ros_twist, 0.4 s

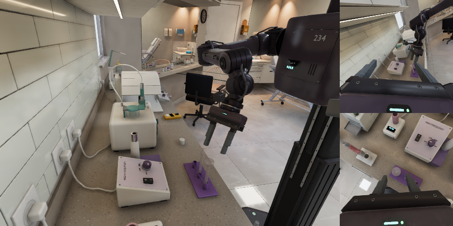R 460 81 172, 37 24 -90, 55 -84 0, 52. L 423 354 395, 44 -88 -21, -84 -32 -43, 110. Camera 719 525 494, -21 -89 -40, -98 21 4

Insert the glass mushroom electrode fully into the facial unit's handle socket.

right_twist: {linear: {x: 0.045, y: 0.030, z: -0.124}, angular: {x: 0.00, y: 0.00, z: 0.00}}
right_gripper: {position: 0.052}
left_twist: {linear: {x: 0.000, y: 0.000, z: 0.000}, angular: {x: 0.00, y: 0.00, z: 0.00}}
left_gripper: {position: 0.110}
